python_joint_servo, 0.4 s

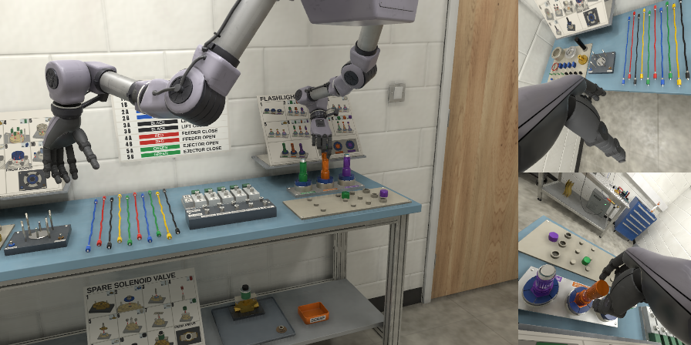R joints 21 27 50 45 -107 -150, 350 -467 1007, 1 1 -100, -67 74 0, 23, tips 15 21 124, 23 73 126, 5 44 74, -11 40 66, -27 38 59. L joints 17 27 85 26 -87 3, 492 451 1140, -37 -5 -93, -93 -7 37, 96, tips 15 12 123, 26 -105 124, 5 -106 125, -16 -106 122, -40 -102 103. Torso joints 780. Base. Camera -441 945 1402, 60 -75 -28, -79 -61 -3
right.servo_j([0.365, 0.475, 0.878, 0.791, -1.863, -2.609])
right.gripper.move(0.023)
right.move_thumb(0.015, 0.021, 0.124)
right.move_index(0.023, 0.073, 0.126)
right.move_middle(0.005, 0.044, 0.074)
right.move_ring(-0.011, 0.040, 0.066)
right.move_little(-0.027, 0.038, 0.059)
left.servo_j([0.305, 0.468, 1.478, 0.460, -1.524, 0.045])
left.gripper.move(0.096)
left.move_thumb(0.015, 0.012, 0.123)
left.move_index(0.026, -0.105, 0.124)
left.move_middle(0.005, -0.106, 0.125)
left.move_ring(-0.016, -0.106, 0.122)
left.move_little(-0.040, -0.102, 0.103)
torso.move(0.780)
base.move(0.000, 0.000, 0.000)

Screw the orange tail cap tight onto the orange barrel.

right.servo_j([0.391, 0.419, 0.859, 0.603, -1.917, -2.814])
right.gripper.move(0.022)
right.move_thumb(0.015, 0.020, 0.125)
right.move_index(0.022, 0.073, 0.126)
right.move_ring(-0.012, 0.040, 0.065)
left.servo_j([0.306, 0.468, 1.477, 0.462, -1.524, 0.045])
